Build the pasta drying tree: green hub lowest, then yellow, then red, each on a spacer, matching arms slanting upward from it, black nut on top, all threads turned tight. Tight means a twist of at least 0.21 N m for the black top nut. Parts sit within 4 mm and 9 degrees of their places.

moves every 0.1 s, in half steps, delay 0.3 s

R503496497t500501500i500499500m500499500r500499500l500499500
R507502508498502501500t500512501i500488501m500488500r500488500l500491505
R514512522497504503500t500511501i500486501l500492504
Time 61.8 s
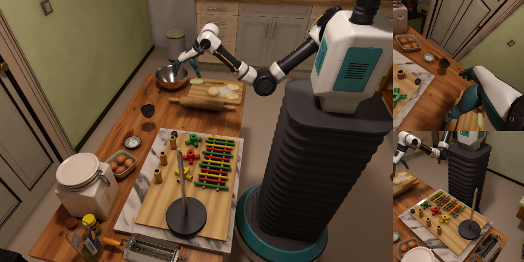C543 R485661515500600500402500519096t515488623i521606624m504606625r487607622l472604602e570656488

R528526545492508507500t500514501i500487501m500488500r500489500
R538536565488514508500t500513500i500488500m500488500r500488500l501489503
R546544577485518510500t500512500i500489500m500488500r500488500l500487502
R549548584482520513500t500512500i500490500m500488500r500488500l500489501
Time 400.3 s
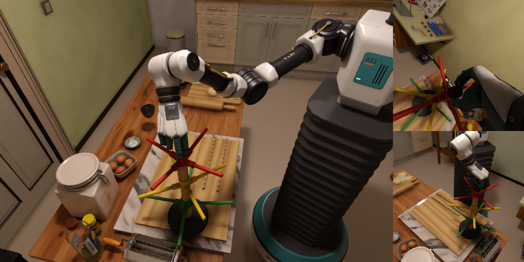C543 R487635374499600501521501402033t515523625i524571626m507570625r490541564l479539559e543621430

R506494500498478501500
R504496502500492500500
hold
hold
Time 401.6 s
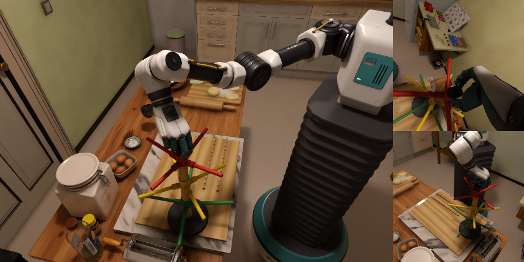C543 R487634374500600500549500413033t515523625i524571626m507570625r490540566l478539559e542604426

R505496503501502502500t500506500i500495500m500496501
R505496503501504502500t500503500i500494500m500495500
R506496500500506500500t500500499i500494500m500494500
R507496499500510500500i500497500m500497500
R504496502500522500500t501508498i500499499m500498499
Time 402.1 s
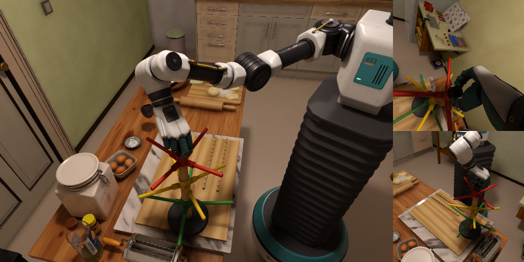C543 R487635374500600500549500413029t515524625i524568626m507569626r490540566l478539559e542605426

R504496502498536501500t501514498i499498499m500497498r500500498l501500498
R504496502498556501500t502517496i499496498m499495497r500500497
R504496502500572500500t501515497i499494498r500500497l501501497
R504496499500584500500m499493497r500500497
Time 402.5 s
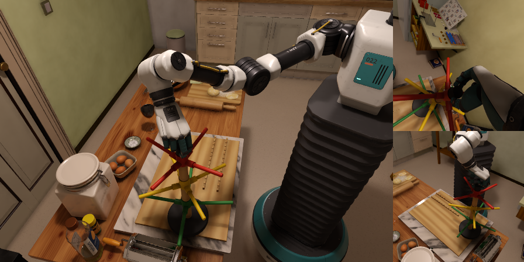C543 R488635374500600500541501409026t514524624i524565626m507565626r490540566l478539559e542611427

R503496497500598500500t502512497r500500497l500500498
R503496497500610500500r500500497l500500498
R503496500500616500500t502513497r500500497l500500498
R503496500500620500500
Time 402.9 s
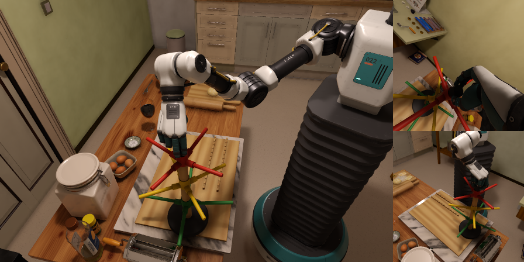C543 R488635374500600501495501400024t515527624i524566625m506567625r490540563l479540556e545628431

R503496500501620502500m500493498r500501497l500501498
R503496500501620502500
R504496502503620500500
R504496502503620500500r499501499l500501498
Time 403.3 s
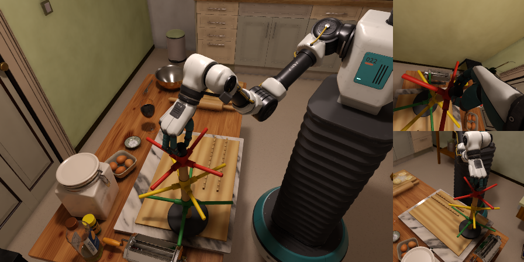C543 R487635374501600500424500435024t515527624i524565625m506566625r491540559l479540554e554637425

R504496502503608500500
R504496502503596500500
R505494503501580502500t501512497r500502499
R505494503501548502500
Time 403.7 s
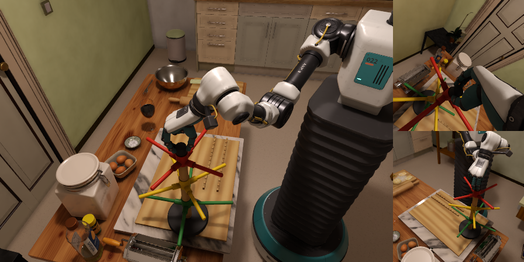C543 R487635374501600499401501515024t515527624i524566625m506567625r490541557l478541552e563632412

hold
hold
R505496503500496500500t500511498
R504496502500490500500t500505499i500497500m500497499
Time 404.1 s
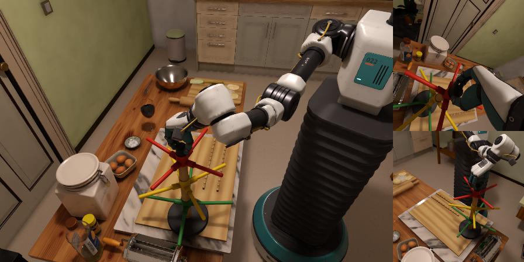C543 R487635374500600500423500564024t515527624i524566625m506567625r490543556l478542551e563619406

R504496502500476500500t500499500i500501500m500501500
R504496502500456500500t500498500i500503500m500503500
R503496500500428500500t499496500i500504500m500504500
R503496500500404500500
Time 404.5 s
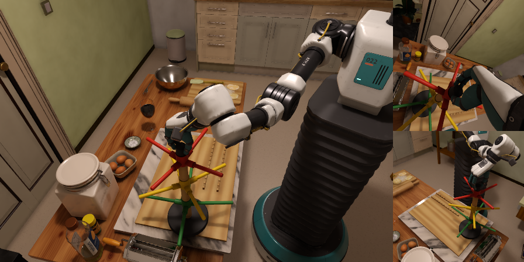C543 R487635374500600500422500563024t516527624i524566625m506566625r490543556l478542551e563620406

R503498500500390500500i500501500
R503496500500384500500r500498504l500499503
R503496500500380500500i500501500r500499503
R504496499500380500500r500498507l501498506
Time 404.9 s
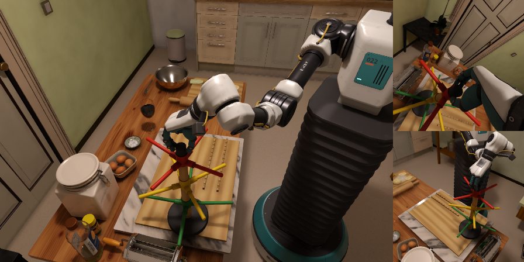C543 R487635374501600500402501521032t516523625i524570625m506570626r490543556l478542551e563631411

R504496499499380498500l500499504
R504496499499380498500r500500504l500500503
R504494499499380498500r500500502l500500502
R506494500499382498500r500500502
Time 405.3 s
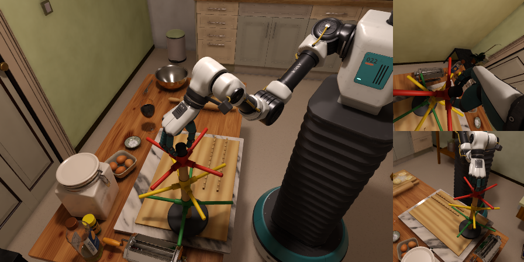C543 R487635374500600501419501441033t515523625i524570625m506571626r490541560l478540554e556637423

R506494500499402498500
R504496502499428498500r500500502l501500501
R506496500499446498500
R504496502499450498500
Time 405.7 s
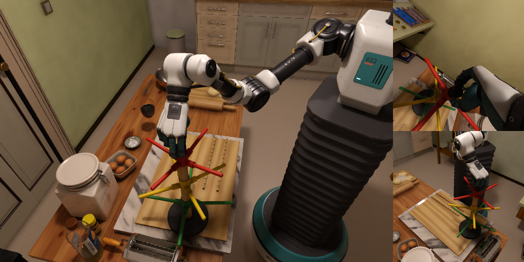C543 R488635374499600501491501400033t515522625i524571625m506571626r490541564l478540558e545628431

R504496502500454500500
R506496500498470501500l500499501
hold
R505496503
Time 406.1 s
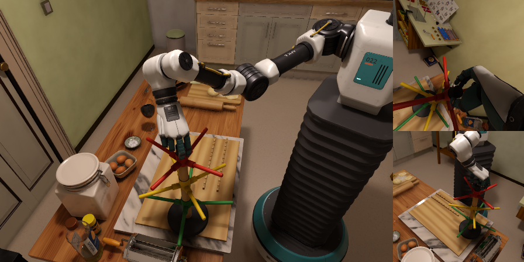C543 R488635374500600500536500407033t515522625i524571625m506571626r490541566l479540559e542614428

Rt499501500
hold
Rt500506500i499495500m500494500
R506496500500504500500
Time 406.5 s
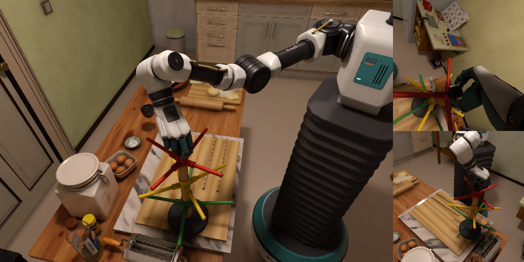C543 R488635374499600499548500412034t515522625i524571625m506571626r490541566l479539560e542607426

R506496500500506500500t500501500i500495500m500494500
R506496500500508500500i500495500m500494500
R504496499500518500500i500495500m500499500
R504498502500532500500i500494500m500500499
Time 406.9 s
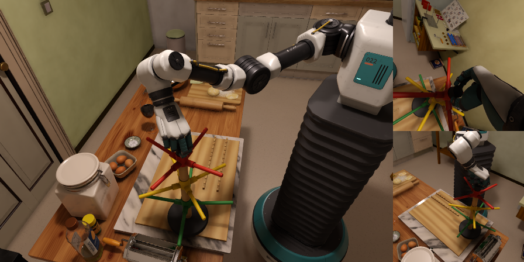C543 R488635374500600500546500411027t515524625i523566625m506566626r490541566l479539560e542608426

R504498502500552500500t501508498i500499499m500497498r500500499l500500499
R503498503500572500500t502513498i499498499m500494498r500500497l501500498
R501496502500584500500t502515497i499497498m500492498l501500497
R503496500500596500500t502510498m500493498r500500497
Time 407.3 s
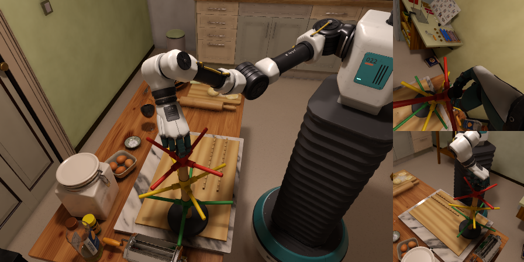C543 R488635374500600500531500405026t514522625i524563626m506565626r490541566l479539560e542615428

R503498500500610500500t501510498i499494498m500492497r500500497l501500497
R503496500500618500500t501512497m499491496r500500497
R503496500502620499500t501513497r500500497l501500498
R504496502503620500500i499494498r500500497l500500498
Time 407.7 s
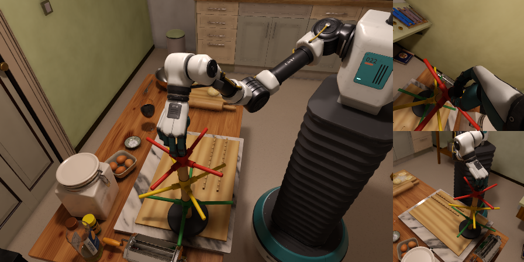C543 R488635374500600500469500405024t515526624i524564625m507565626r490541563l479539557e546631432

R504496502503620500500m500491497l500500498
R504496502501618502500r500501497l500501498
R505496503503618500500
R505496503503610500500
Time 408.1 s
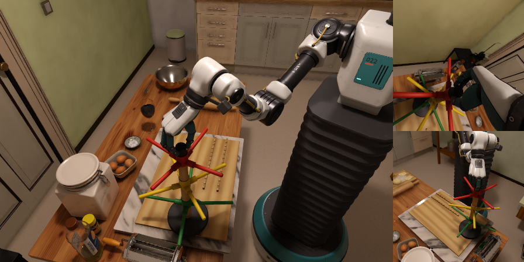C543 R487635374501600500408500461023t515526624i524564625m506565625r490540560l479539554e557638421

R505496503503598500500r499501499l500501499
R505496503502582499500
R507496502500550500500t500511497m500492497r499501499
Rt500513497m500491497r500501499l500501499
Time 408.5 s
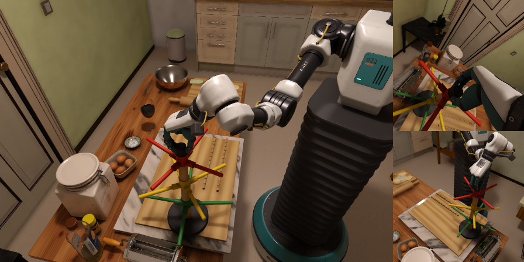C543 R487635374500600500408500539023t515526624i524564625m506565626r491541557l479540552e563629410

hold
R507494502502500499500m499491497r500501499
hold
hold
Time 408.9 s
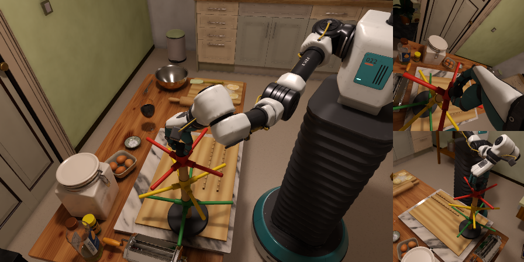C543 R487635374500600500424500565023t515526624i524564625m507565626r490542556l478541551e563619406

Rt500512497
R507496502499494498500t500506499i499497500m500496499
R507496502499488498500t500499500i500501500m501500500
R504496502500474500500t500497500i500502500m500502500
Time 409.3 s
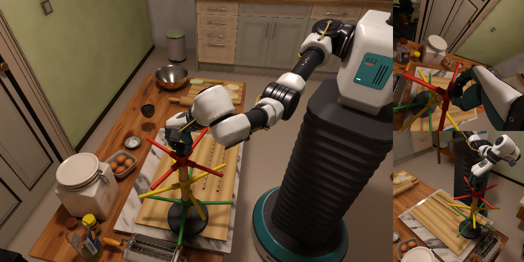C543 R487635374500600500424500565023t515526624i524564625m506565626r490543556l478541551e563619406

R504496502500456500500t499496500i500504500m500504500
R503498500500428497500t499496500i500503500m500504500
R503498500502404499500t500499500
R503498500500390500500
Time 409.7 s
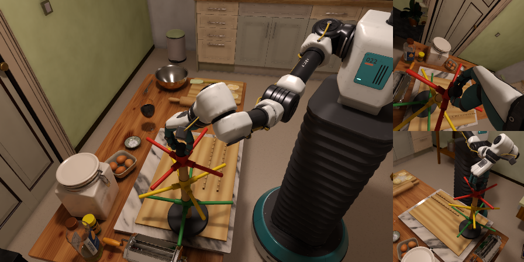C543 R487635374500600500417500555028t516524625i525566626m507567626r490543556l478541551e563622407

R503496500498384501500
R503496500500380500500i500501500m500502500r500499502l500499502
R504496499500378500500t500501500m500501499r500498506l500498505
R504496499499380498500i499501500r500499505
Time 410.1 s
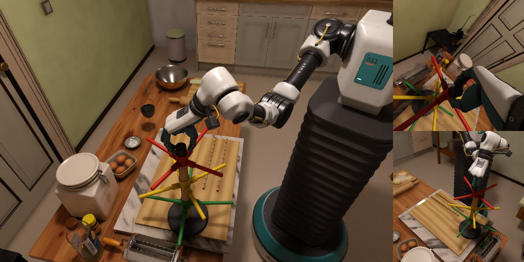C543 R488635374501600500401501490033t516522625i525569626m507570626r490543556l478541551e562634414

R504496499499380498500i499501500r500499503
R504494499499382498500t499500500r500500502l501500502
R504494499499384498500r500500502
R506494500499404498500r500500502l500500502
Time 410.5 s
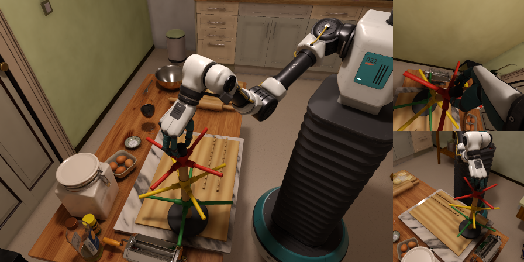C543 R488635374500600501443501418033t516523625i524570626m507571625r490541561l478539555e553637427

R504494502499430498500r500500502l500500502
R504496502499448498500r500500502
R504496502499454498500r500500502l501500502
R504496502500454500500
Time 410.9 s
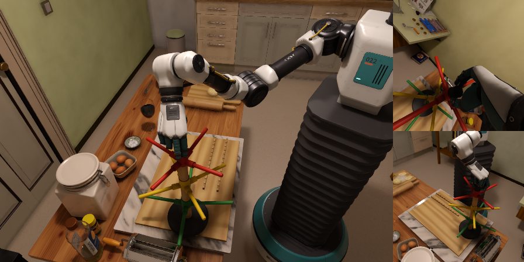C543 R488635374499600501513501401033t515522625i524571626m507571625r490541563l478539557e544624430

R506496500498464501500r500499501
R507494502498482501500
R505496503
hold
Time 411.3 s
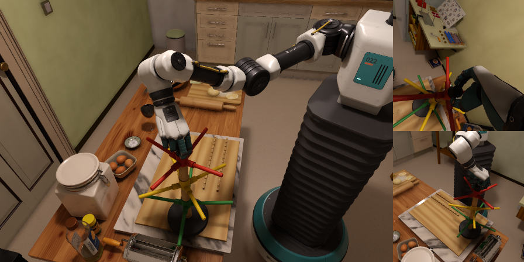C543 R487635374500600500545500411033t515522625i524571626m507571625r490541565l479539559e542610427

hold
R506496500500502500500t500506500i500494500m500495500
R506496500500504500500
R506498500501508502500t500506500i500494500m500495500
R506498500501512502500t500500499i500496500m500495500
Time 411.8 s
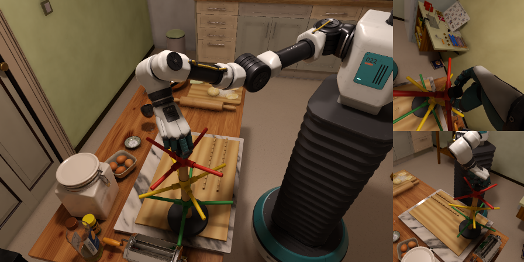C543 R488635374500600500549500413033t515522625i524570626m507571625r490540566l479539560e542606426

R506498500500524500500i500499500m500497500
R504498502500540500500t501508498i500497499m499498499
R503496503500562500500t502515497i499495498m499498498r500500497l500500498
R504496502500578500500t503514498
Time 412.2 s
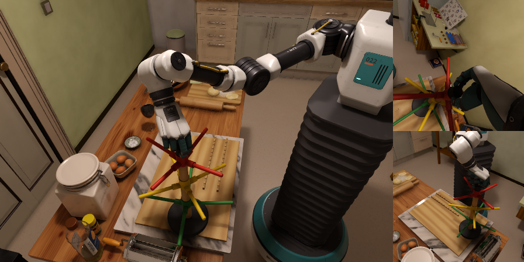C543 R488635374499600500543500410026t514524625i524565626m507565626r490540566l479539560e542610426

R506496500500588500500m500497499r500500497l501500497
R504496499500600500500i499493498m500495498r500500497
R504496499500614500500t503512497i499491498m500494498r500500497l501501498
R504496499500620500500t504513497r500500497l500500498
